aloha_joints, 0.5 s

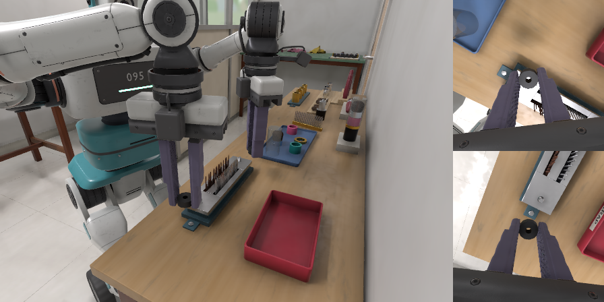R joints 107 22 -89 72 -77 101 -76, 531 -121 71, 0 0 -100, 80 60 0, 26. L joints 118 22 -104 82 -64 91 115, 493 100 72, 0 0 -100, 86 -51 0, 27. Torso joints 205. Base. Camera 813 -307 326, -63 63 -45, 70 72 2
[2.068, 0.386, -1.821, 1.423, -1.112, 1.591, 2.014, 0.21, 1.866, 0.380, -1.558, 1.248, -1.344, 1.771, -1.319, 0.20, 0.205, 0.000, 0.000, 0.000]

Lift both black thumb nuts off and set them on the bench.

[1.949, 0.363, -1.753, 1.258, -1.218, 1.639, 1.145, 0.00, 1.837, 0.462, -1.604, 1.262, -1.373, 1.727, -0.891, 0.00, 0.205, 0.000, 0.000, 0.000]
